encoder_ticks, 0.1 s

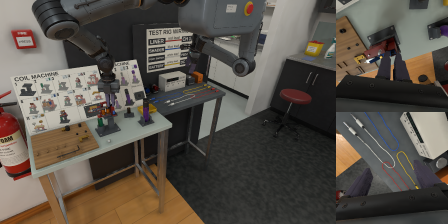R joints -10 5 -11 120 31 -99 95, 391 -218 1098, 19 8 -98, 91 -40 14, 94. L joints 10 75 -48 117 -61 -30 -95, 265 386 1040, 0 0 -100, -53 -85 0, 12. Torso joints 711. Base. Camera -601 650 1523, 70 -50 -51, -56 -83 5
1932,2100,1923,3413,2399,923,3129,94,2158,2905,1502,3380,1352,1711,966,12,711,0,0,2048

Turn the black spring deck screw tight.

1932,2100,1923,3413,2399,923,3129,94,2158,2904,1502,3378,1352,1711,967,22,711,0,0,2048
